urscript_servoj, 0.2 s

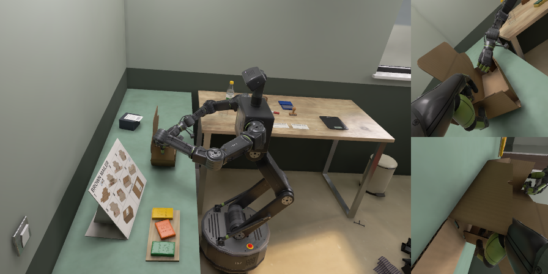R joints 53 42 -70 108 19 -41 -18, 573 -98 39, 82 -17 -55, 20 98 -1, 0, tips 14 34 108, 20 47 107, 6 46 65, -10 43 56, -22 42 51. L joints 81 43 -73 73 121 -71 -60, 549 156 138, 3 -21 -98, -10 97 -21, 22, tips 17 -21 106, 17 -73 108, 7 -44 75, -10 -40 66, -21 -39 59. Torso joints 402. Base. Camera 459 1694 1130, -8 -86 -50, -99 4 9
servoj([0.9290, 0.7310, -1.2249, 1.8919, 0.3283, -0.7190, -0.3134]) # right
rq_move(255) # right
set_thumb([0.014, 0.034, 0.108]) # right
set_index([0.020, 0.047, 0.107]) # right
set_middle([0.006, 0.046, 0.065]) # right
set_ring([-0.010, 0.043, 0.056]) # right
set_little([-0.022, 0.042, 0.051]) # right
servoj([1.4159, 0.7506, -1.2745, 1.2807, 2.1205, -1.2325, -1.0419]) # left
rq_move(197) # left
set_thumb([0.017, -0.021, 0.106]) # left
set_index([0.017, -0.073, 0.108]) # left
set_middle([0.007, -0.044, 0.075]) # left
set_ring([-0.010, -0.040, 0.066]) # left
set_little([-0.021, -0.039, 0.059]) # left
set_torso([0.402])
set_base([0.000, 0.000, 0.0000])

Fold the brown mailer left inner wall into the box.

servoj([0.8690, 0.7195, -1.2081, 1.8895, 0.2085, -0.7046, -0.2819]) # right
set_thumb([0.019, 0.053, 0.095]) # right
set_index([0.023, 0.035, 0.096]) # right
set_middle([0.006, 0.046, 0.064]) # right
set_ring([-0.010, 0.042, 0.056]) # right
servoj([1.4468, 0.6945, -1.3076, 1.2947, 2.1170, -1.1966, -0.9935]) # left
rq_move(198) # left
set_thumb([0.017, -0.022, 0.106]) # left
set_middle([0.007, -0.044, 0.074]) # left
set_ring([-0.010, -0.041, 0.065]) # left
set_base([0.000, 0.000, -0.0003])
